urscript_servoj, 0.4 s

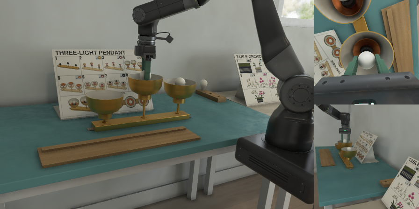R joints -44 37 74 0 70 -32, 490 329 198, 0 0 -100, -97 25 0, 43. Torso joints 379. Base. Camera -500 825 416, 83 -47 -29, -47 -88 6
servoj([-0.7717, 0.6388, 1.2858, 0.0021, 1.2163, -0.5504])
rq_move(154)
set_torso([0.379])
set_base([0.000, 0.000, 0.0000])

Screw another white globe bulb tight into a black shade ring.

servoj([-0.7720, 0.6395, 1.2878, 0.0017, 1.2134, 0.4201])
rq_move(161)
